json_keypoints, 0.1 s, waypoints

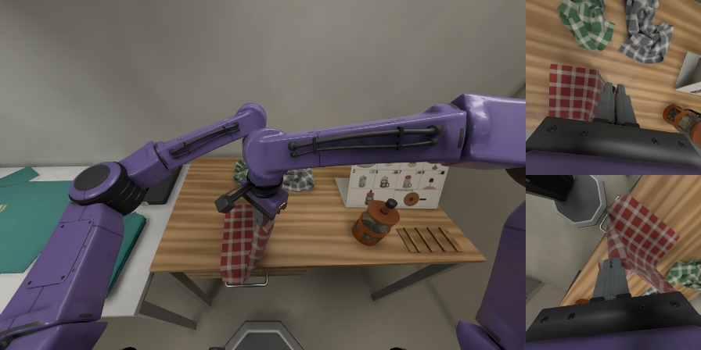R 363 5 1157, 0 6 -100, 68 73 4, 2. L 609 -2 1128, 28 -16 -95, 4 -98 17, 6. Base. Head 0 45. Camera 131 0 1544, 71 0 -71, 0 -100 0
{"right": {"points": [362.9, -1.7, 1276.6, 354.9, -3.3, 1156.3, 370.1, 13.1, 1157.2]}, "left": {"points": [575.3, 17.2, 1241.2, 610.0, -14.6, 1130.0, 609.0, 11.4, 1125.4]}, "base": [0.0, 0.0, 0.000], "head": [0.001, 0.787]}

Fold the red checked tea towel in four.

{"right": {"points": [363.3, -1.7, 1276.9, 355.3, -2.3, 1156.7, 369.7, 13.2, 1157.5]}, "left": {"points": [575.3, 17.6, 1241.8, 609.9, -11.1, 1130.0, 609.2, 8.6, 1126.6]}, "head": [0.019, 0.780]}
